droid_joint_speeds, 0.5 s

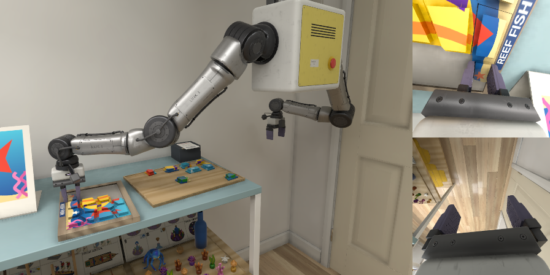R joints -8 38 -7 118 37 -101 22, 338 -356 940, 0 0 -100, 0 -100 0, 94. L joints 22 34 35 49 12 -87 120, 394 700 892, 0 0 -100, 23 97 0, 28. Torso joints 521. Base. Camera -565 893 1287, 75 -62 -23, -64 -77 -2

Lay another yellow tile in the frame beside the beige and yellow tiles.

[0.00, 0.00, 0.00, 0.00, 0.00, 0.00, 0.00, 0.00, -0.19, -0.12, -0.04, 0.57, 0.08, -0.32, -0.05, 0.41, 0.000, 0.000, 0.000, 0.000]
